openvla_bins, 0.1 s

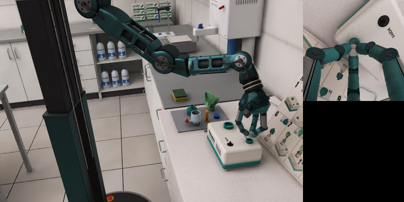R 342 105 940, 7 88 46, -45 -39 80, 10, tips 0 -14 152, 11 7 152, -12 7 152. Base. Camera 682, -7 -89 -46

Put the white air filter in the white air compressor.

128 128 128 128 128 128 0 128 128 128 128 128 128 128 128 128 128 128 128
